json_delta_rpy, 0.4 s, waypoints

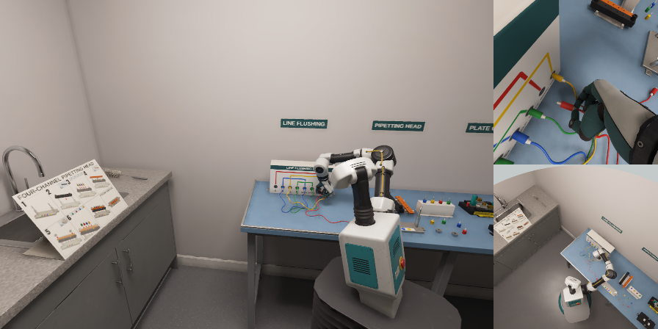R 458 -443 54, 47 -2 -88, -75 -53 -39, 0, tips 17 37 107, 19 54 108, 6 44 67, -10 42 60, -21 40 54. Base. Camera -113 863 746, 62 -70 -34, -75 -66 0

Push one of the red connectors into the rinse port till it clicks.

{"arm": {"position": {"x": 1.1, "y": -7.4, "z": -12.2}, "rotation": {"roll": 1.5, "pitch": 0.5, "yaw": -5.7}, "grip": 0.01, "thumb": {"thumb_x": 0.3, "thumb_y": 3.3, "thumb_z": -1.2}, "index": {"index_x": 0.4, "index_y": -3.5, "index_z": -2.1}, "middle": {"middle_x": 0.0, "middle_y": 0.2, "middle_z": -0.5}, "ring": {"ring_x": 0.1, "ring_y": 0.4, "ring_z": -0.7}, "little": {"little_x": 0.4, "little_y": 0.0, "little_z": 0.1}}}
